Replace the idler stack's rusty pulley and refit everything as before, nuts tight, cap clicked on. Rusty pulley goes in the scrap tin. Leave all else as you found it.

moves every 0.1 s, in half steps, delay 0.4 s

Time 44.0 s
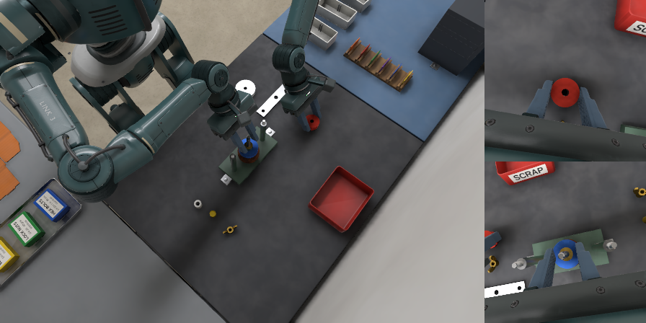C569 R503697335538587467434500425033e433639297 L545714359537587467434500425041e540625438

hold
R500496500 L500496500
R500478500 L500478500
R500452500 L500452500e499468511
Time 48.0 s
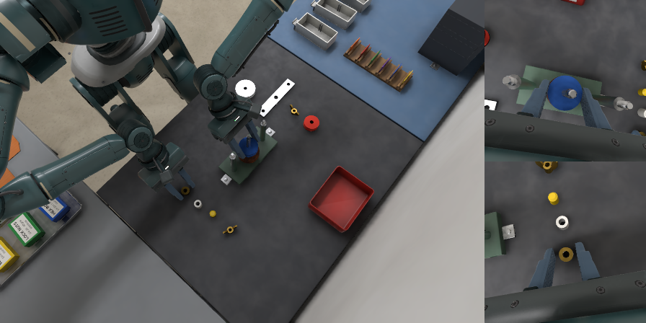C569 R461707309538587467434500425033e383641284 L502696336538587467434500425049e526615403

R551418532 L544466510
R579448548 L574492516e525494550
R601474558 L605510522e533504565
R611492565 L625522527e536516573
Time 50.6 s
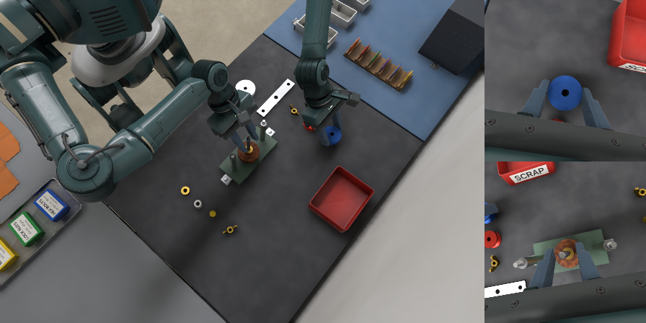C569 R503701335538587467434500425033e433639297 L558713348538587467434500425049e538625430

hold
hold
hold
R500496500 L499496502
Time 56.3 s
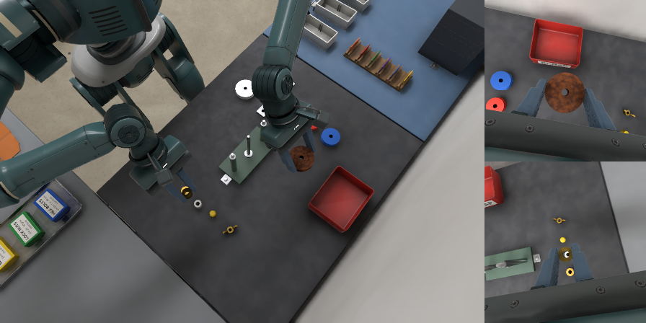C569 R469678298538586467434500425021e381627283 L538685316535587465429500429058e527616405

L522516486
L505504494
hold
hold
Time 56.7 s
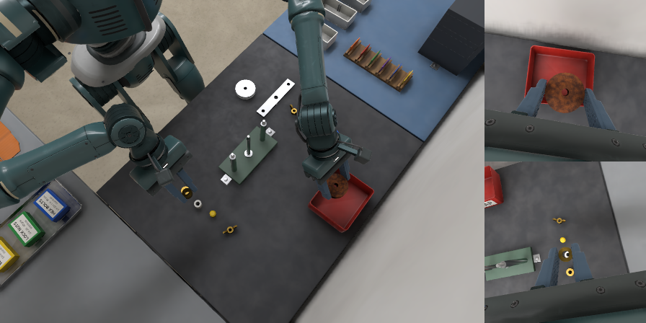C569 R469678298538587467434500425021e381627283 L556699307534587464427500432058e522630397

L497512501500512500500
L499528502500520500500
L501546503500516500500
L500552500
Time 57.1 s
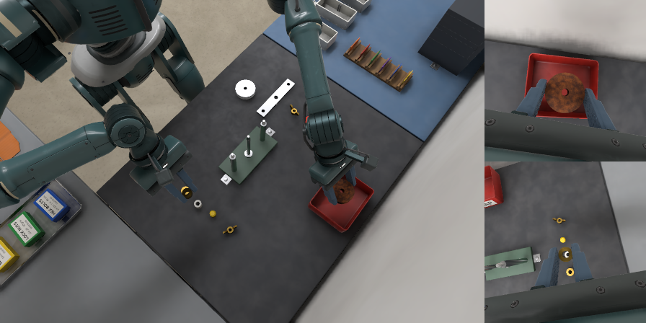C569 R469678298538587467434500425021e381627283 L557700306534587463427500432058e521631396

L496546498
L498532499
L500518500
L502510501500500500510
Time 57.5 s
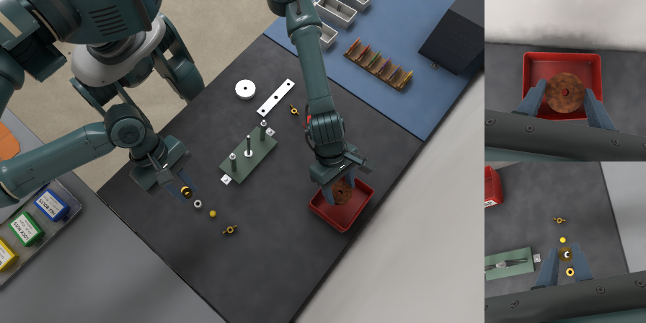C569 R469678298538587467434500425021e381627283 L557707306530587460420500440058e520637396

L500502500500500500508
hold
hold
L499496502
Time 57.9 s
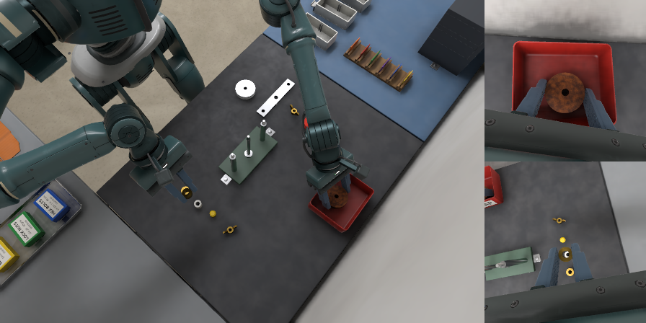C569 R469678298538586467434500425021e381627283 L557714306530587460420500440058e518641395

L499478502
L500454500
L497422505500498500500
L489396513499496502500
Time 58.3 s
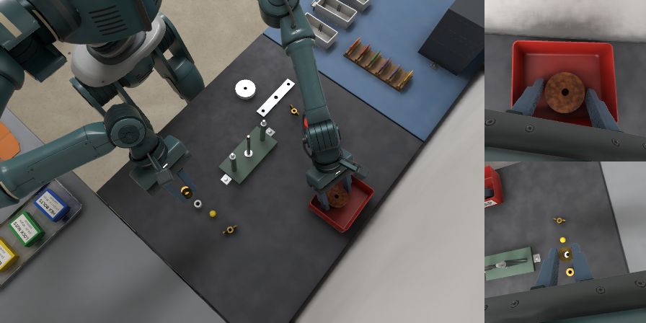C569 R469678298538586467434500425021e381627283 L557714306530587460420500440066e518641395

L478384532499494502500
L463386553500490500500
L447408577502484501500
L434436595502480501500e525416577
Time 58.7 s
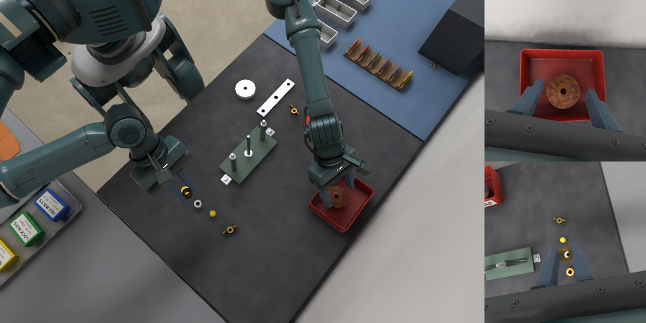C569 R469678298538587467434500425021e381627283 L557701306531586460421500439066e524630399

L424468610502476501500
L416492622502474501503
L413502629502472501500
L408508633502472501500e507470554
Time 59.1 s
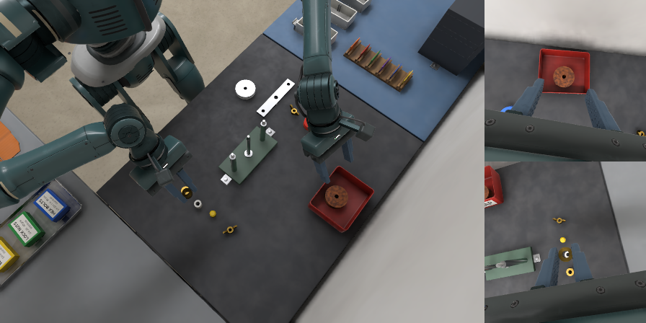C569 R469678298538587467434500425021e381627283 L546678322535586463428500431066e531611414

L409526631502472501500e506482538
L411548628502472501500e507504517
L419578621502474501500e509532491
L424602610502476501500e507560463
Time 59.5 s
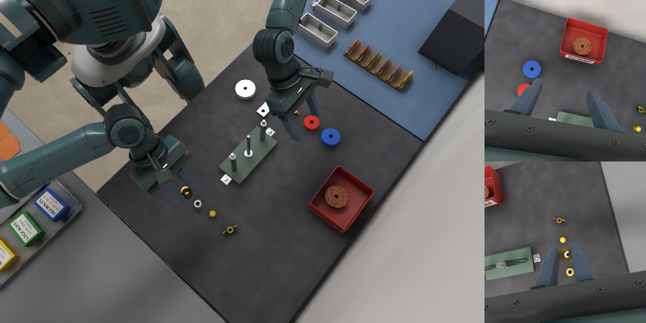C569 R469678298538587467434500425021e381627283 L527677349541586471443500418069e534602428

L435608593502480501500
L445600576502484501500e510606467
L462570555501488503500e504594487
L477540533499492502500
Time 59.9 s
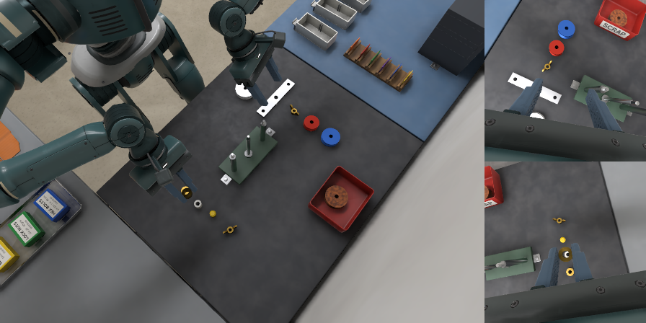C569 R469678298538586467434500425021e381627283 L511688372546586478457500410069e535608427

L490516515500496500500
hold
hold
hold
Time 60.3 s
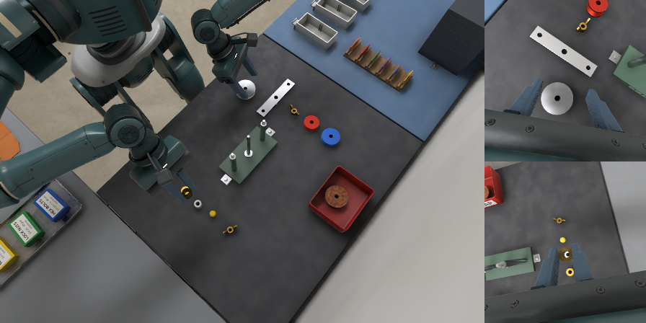C569 R469678298538587467434500425021e381627283 L501706386547587483468499405069e537625423

L496512498
L494524499e497532496
L496530500e499546506
L500528500e502536510
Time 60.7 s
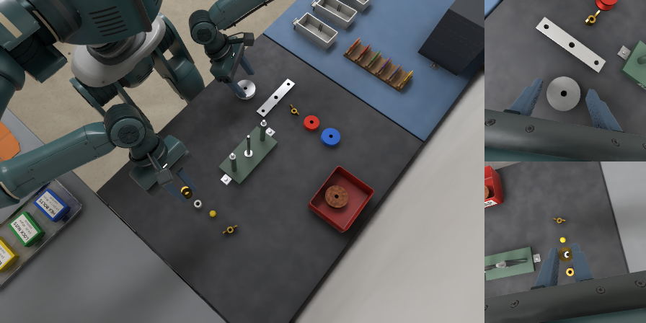C569 R469678298538586467434500425021e381627283 L500707387547587484469499405069e536626423

L502518501e500518504
L500508500500500500479e500506500
Le500502500
hold
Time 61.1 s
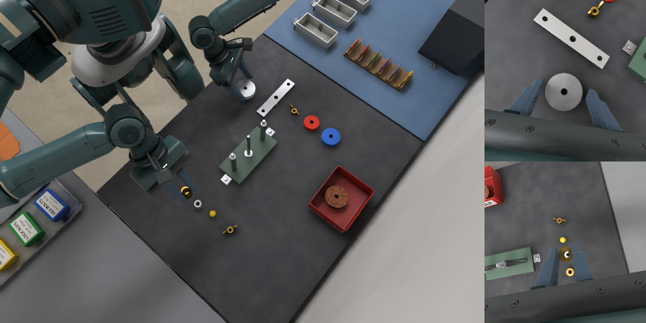C569 R469678298538587467434500425021e381627283 L500713387547587484469500405069e536633423

hold
L499496497500502500500
L501478485500506500500
L501452465500510500500
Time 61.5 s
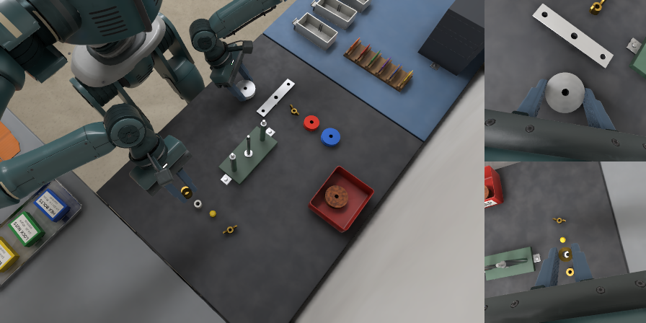C569 R469678298538586467434500425021e381627283 L500714387547587484469500405056e536634423

L502418432500518500500
L502394401500528500500e490410480
L502384381500534500500
L501390378500536500500
L502416392500532500500
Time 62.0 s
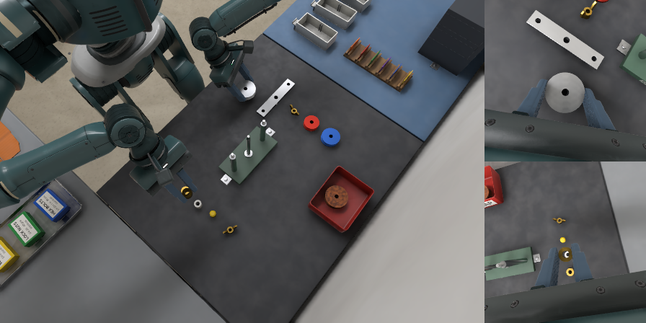C569 R469678298538586467434500425021e381627283 L500707382546587482463500407056e536627422

L503448412498526499500
L504476446498516499500
L502492477
L501498494498502499500
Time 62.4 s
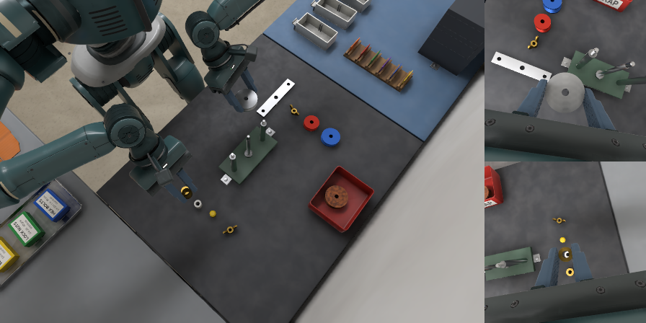C569 R469678298538586467434500425021e381627283 L501682355539587471440500420056e533611417

L500500500
L499500502500500500500
hold
L501500498
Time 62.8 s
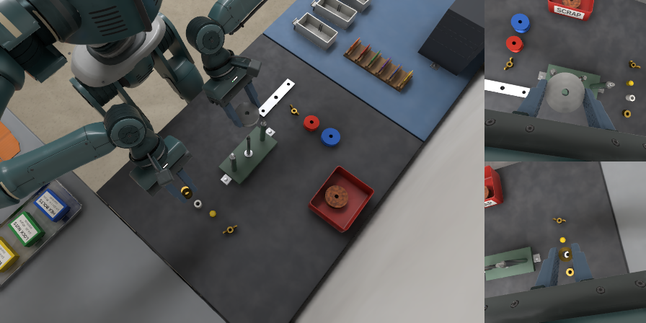C569 R469678298538587467434500425021e381627283 L501680347537587467434500425056e532610416

L501500485
L502498468
L500498453e484498470
L500500449e483500467
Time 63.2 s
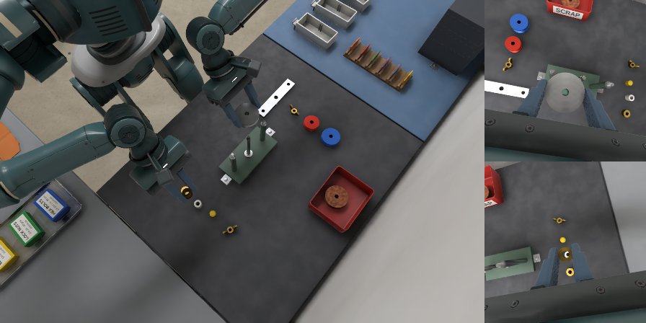C569 R469678298538586467434500425021e381627283 L501680347537587467434500425056e532610416

L501504462e489506477
L502508483e495506488
L502516496
L500524500
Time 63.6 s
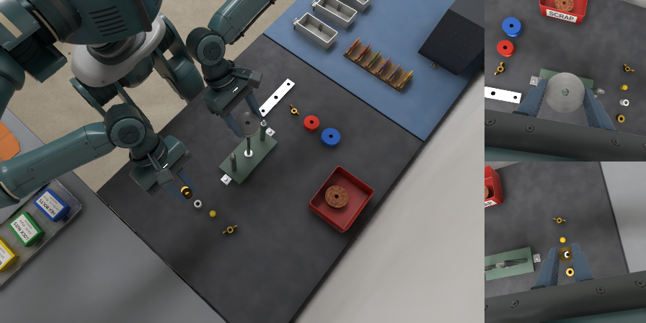C569 R469678298538587467434500425021e381627283 L501680338537587467434500425056e529611410

L498540499
L498554499
L499568502
L500572500
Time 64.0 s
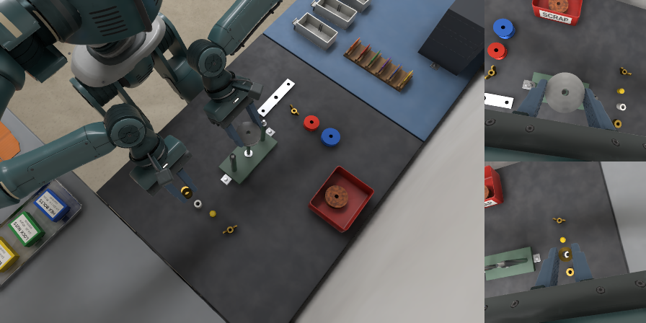C569 R469678298538587467434500425021e381627283 L502684336537587467434500425056e528613408

L500572500e494540486
Re498494499 L500566500e495534488
L499550502
L499532502
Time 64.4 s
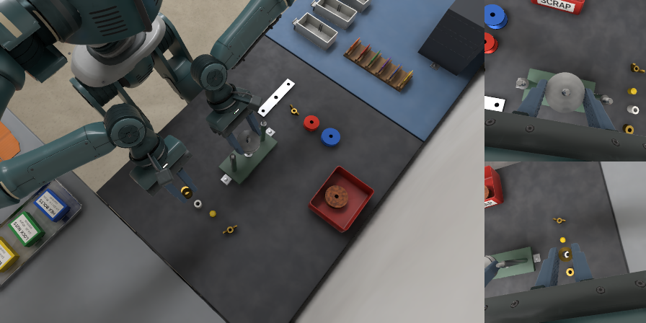C569 R469678298538587467434500425021e381627283 L502698336537587467434500425056e528622405

L499518502
L500508500500500500513
hold
hold
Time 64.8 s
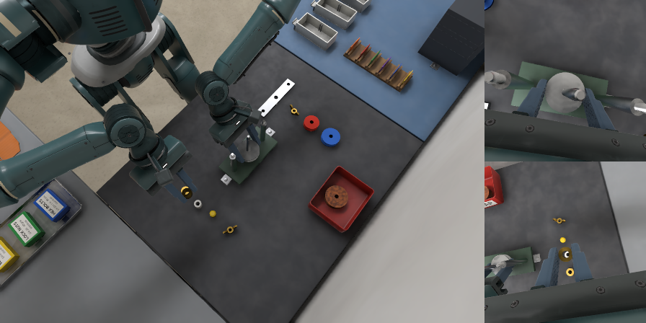C569 R469678298538586467434500425021e381627283 L502709336537587467434500425056e527628404

hold
L500496500
L500478500
L500452500
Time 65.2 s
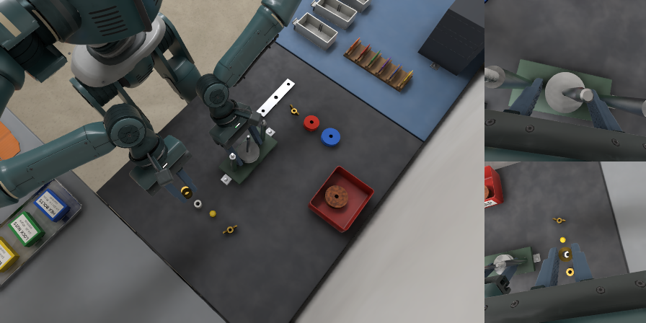C569 R469678298538586467434500425021e381627283 L502710336537587467434500425069e527629403

L500422500e505450512
L500402500e503434512
L500396500
R501500503 L504410502
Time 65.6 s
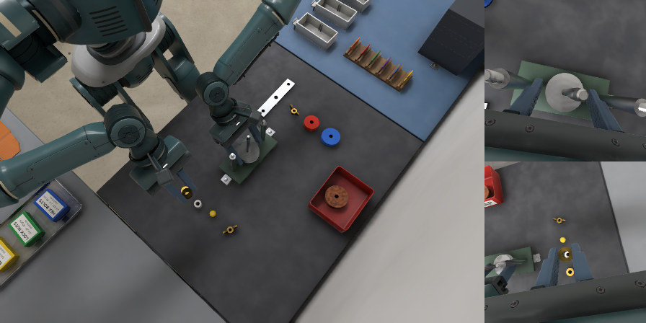C569 R469678298538587467434500425021e381627283 L501705336537587467434500425069e527626404

R513500515 L522442506
R529500532 L545470509500500500497
R553500555 L577490515
R571500577 L605504522500500500496
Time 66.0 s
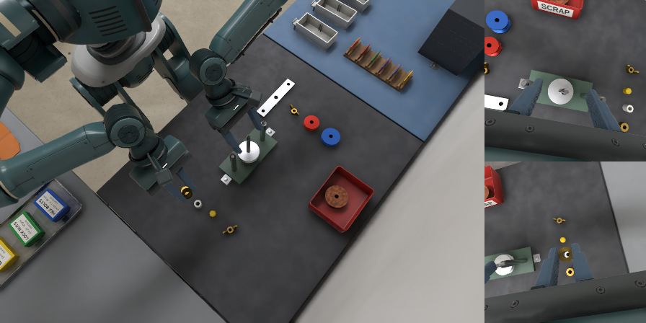C569 R469678298538586467434500425021e381627283 L502685336537587467434500425069e528613408

R584500592e637498520 L625532527e533520574
R588500598500498500500e639496534 L634562530e528532569
R585502595 L634586530e523548558
R576504586 L628600529e516556541
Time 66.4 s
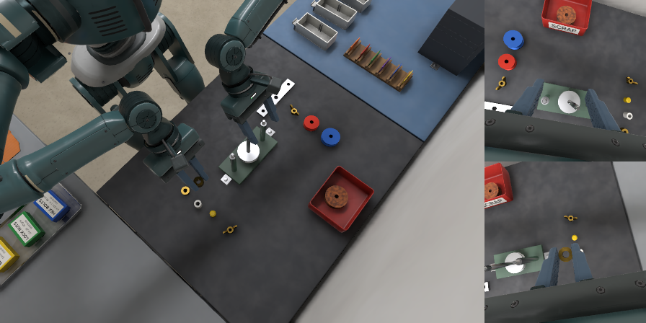C569 R480678309538587467434500425021e398627283 L517681339537587467434500425062e534612419

R558506564 L608594526e509552527
R537506543 L586576520e505540518
R517502520 L548542510
L521514503
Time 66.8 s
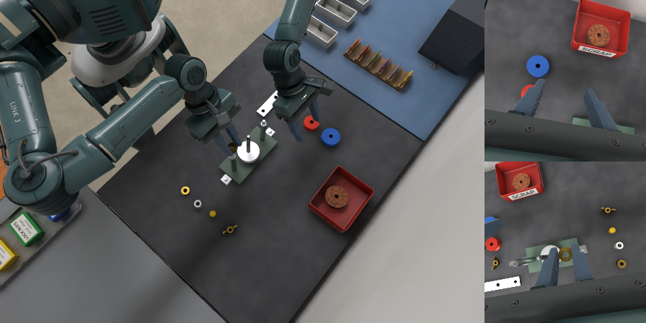C569 R499678331538587467435500424021e426627292 L548701346537587467434500425062e539621431

hold
L502500501
hold
L500500500
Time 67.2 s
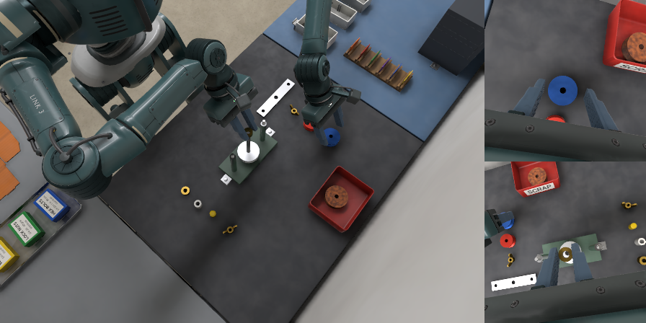C569 R503679335538587468435500424021e433628296 L557709348537587467434500425062e539627434

R500500500
R501504498 L498502499
R501510498 L501504498
R501516498 L501508498
R500524500 L500512500
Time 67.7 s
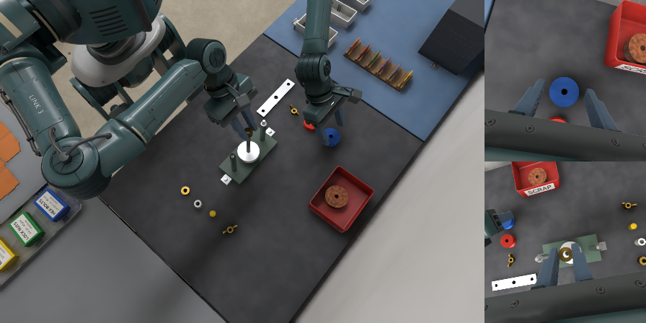C569 R503679335538587468435500424021e433628296 L558709349537587467434500425062e539627434

R500546500 L500514500
R502566501 L500516500
R500578500 L500516500
R500582500500502500500 L500514500
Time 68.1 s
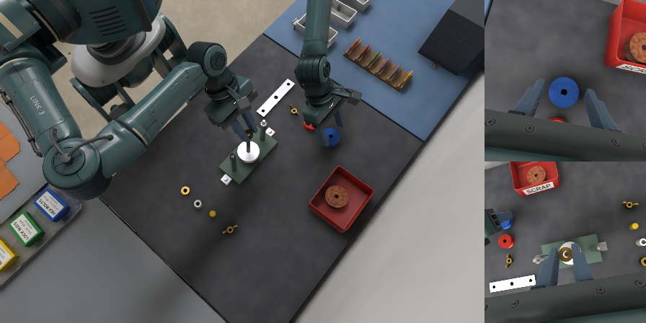C569 R503682335538587467435500424021e433630296 L558710348537587467434500425062e539628433

R500570500 L500508500
R500550500 L500506500
R500526500 L500504500
R500510500500500500512 L500504500500500500477
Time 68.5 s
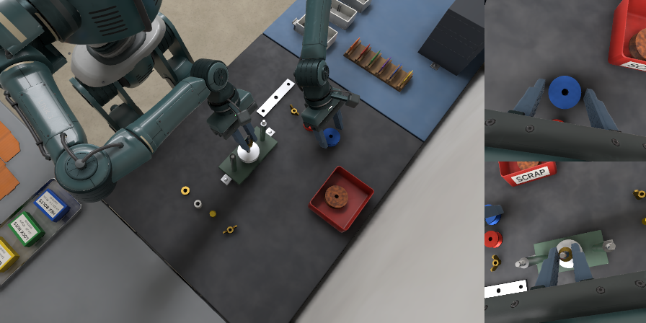C569 R503698335538587467434500424021e433639297 L558713348537587467434500425062e539630433

hold
hold
hold
R500496500 L500496500
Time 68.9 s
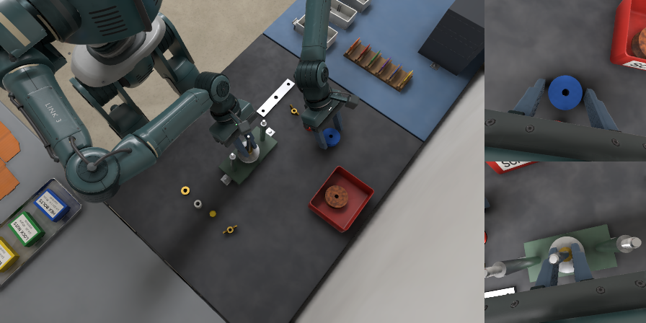C569 R503705335538587467434500425021e433642298 L558714348537587467434500425056e539631433

R500478500e502480496 L500478500
R500452500 L500452500
R500424500e498480495 L500420500e504454515
R500406500e497452492 L494396499e500440518
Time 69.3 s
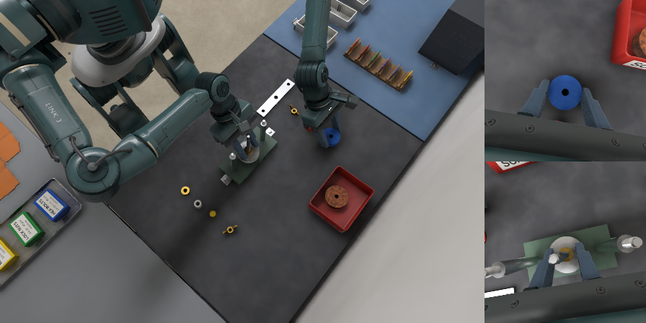C569 R503705335538587467434500425033e433642298 L558714349537587467434500425049e539631433

R496408498e501436494 L474384498
R491424496e495452493 L447392499
R469458482e470476479 L417418497
R443486466 L390448493
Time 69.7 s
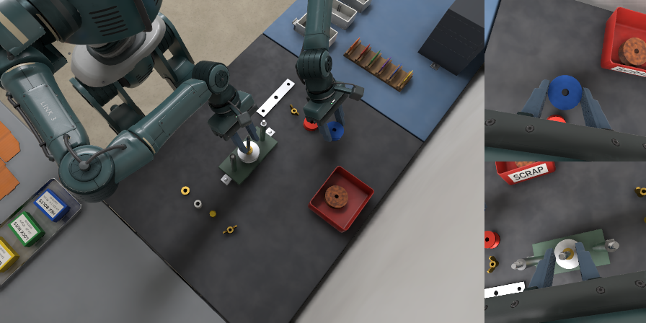C569 R503690335538587467434500425033e433635297 L557699348537587467434500425049e539622436

R416502448 L368476491
R399512437 L361492492
R388544432 L363502493e481484430
R389576435 L372502493
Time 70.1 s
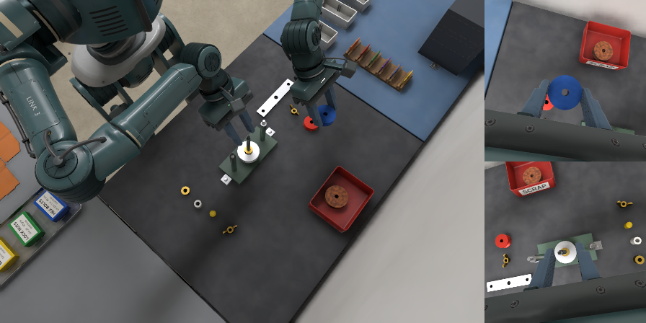C569 R494680330538587467434500425033e426628292 L537680348537587467434500425049e538612436

R401598443 L395502496
R419604452 L421502497
R449588468 L454500498
R476564486e474520503 L483502498
